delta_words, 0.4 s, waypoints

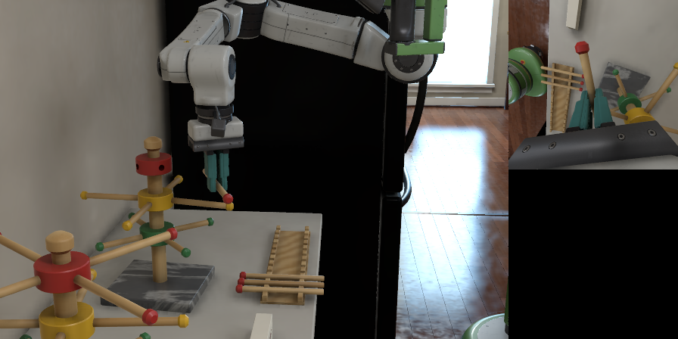R -75 408 1316, 0 100 3, -95 1 -30, 11. Base. Camera 671, 0 28 96, 100 1 0

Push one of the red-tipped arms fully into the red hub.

R left 51 up 20 near 22 tipnear 2 ccw 15 close 10 B500500500
